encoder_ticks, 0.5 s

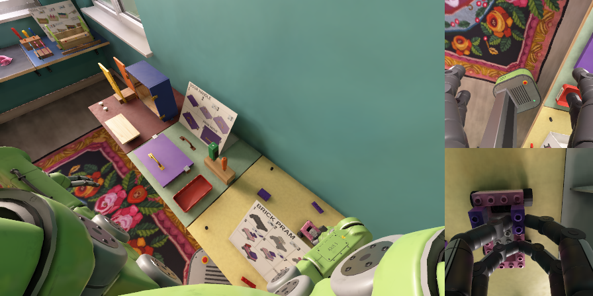R joints 55 -27 29 81 149 101 -41, 234 -415 70, 0 1 -100, -70 71 0, 9, tips 18 -13 145, 18 12 145, -18 4 143, -18 -5 143. L joints 62 -23 86 47 56 -143 148, 269 551 328, 0 0 -100, 90 -44 0, 126, tips 18 74 147, 18 -74 147, -18 -74 147, -18 74 147. Torso joints 835. Base. Camera 102 7 955, 56 4 -82, 8 -100 0
2677,1746,2381,2972,3743,3202,1580,9,18,-13,145,18,12,145,-18,4,143,-18,-5,143,2753,1790,3025,2585,2688,421,3734,126,18,74,147,18,-74,147,-18,-74,147,-18,74,147,835,0,0,2048

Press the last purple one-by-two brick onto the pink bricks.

2676,1746,2382,2972,3740,3207,1578,12,18,-14,145,18,13,145,-18,5,144,-18,-7,143,2753,1790,3025,2584,2689,420,3734,126,18,74,147,18,-74,147,-18,-74,147,-18,74,147,835,0,0,2048
